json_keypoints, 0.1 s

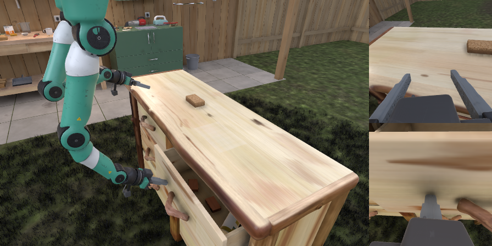R 181 -186 735, 80 6 -60, 0 -100 -10, 0. L 270 284 1016, 84 26 -48, 29 -96 0, 80. Base. Camera -100 -913 1495, 40 76 -51, 88 -47 0
{"right": {"points": [84.7, -193.2, 807.0, 180.6, -176.5, 736.1, 180.5, -196.4, 734.2]}, "left": {"points": [169.7, 252.8, 1073.4, 284.8, 235.9, 1015.4, 255.5, 331.6, 1015.8]}, "base": [0.0, 0.0, 0.000]}

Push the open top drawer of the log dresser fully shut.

{"right": {"points": [150.5, -192.2, 807.6, 248.2, -176.3, 739.0, 248.1, -196.7, 737.1]}, "left": {"points": [172.3, 252.8, 1073.8, 287.5, 236.0, 1016.0, 258.3, 331.6, 1016.3]}}
